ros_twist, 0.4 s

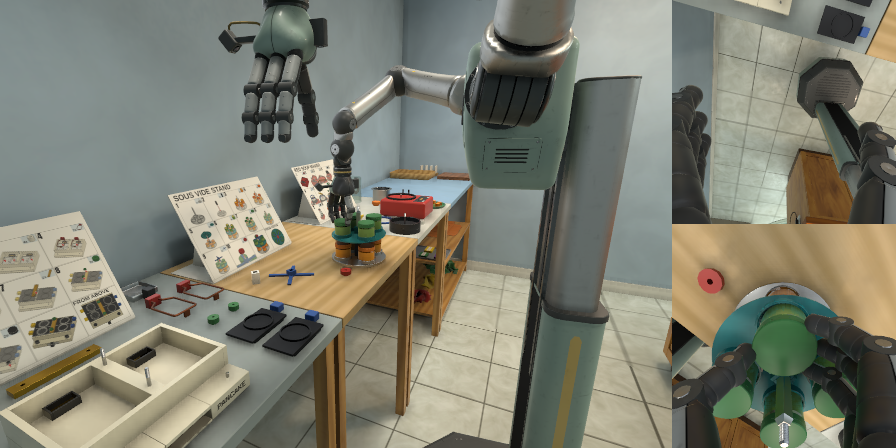R 497 -226 153, 1 -1 -100, 70 -71 1, 49, tips 0 -33 144, 23 26 146, 0 34 146, -23 22 146. L 368 423 460, 0 0 -100, 0 -100 0, 126, tips 0 76 145, 23 -74 147, 0 -74 147, -23 -74 147. Base. Camera 149 901 466, 30 -91 -27, -95 -31 -2

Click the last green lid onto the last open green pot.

right_twist: {linear: {x: -0.002, y: 0.000, z: 0.002}, angular: {x: 0.00, y: 0.00, z: 0.00}}
right_gripper: {position: 0.034}
right_thumb: {thumb_x: 0.000, thumb_y: 0.000, thumb_z: 0.000}
right_index: {index_x: 0.000, index_y: 0.000, index_z: 0.000}
right_middle: {middle_x: 0.000, middle_y: 0.000, middle_z: 0.000}
right_ring: {ring_x: 0.000, ring_y: 0.000, ring_z: 0.000}
left_twist: {linear: {x: -0.002, y: -0.001, z: 0.001}, angular: {x: 0.00, y: 0.00, z: 0.00}}
left_gripper: {position: 0.126}
left_thumb: {thumb_x: 0.000, thumb_y: 0.000, thumb_z: 0.000}
left_index: {index_x: 0.000, index_y: 0.000, index_z: 0.000}
left_middle: {middle_x: 0.000, middle_y: 0.000, middle_z: 0.000}
left_ring: {ring_x: 0.000, ring_y: 0.000, ring_z: 0.000}
cmd_vel: {linear: {x: 0.000, y: 0.000}, angular: {z: 0.000}}
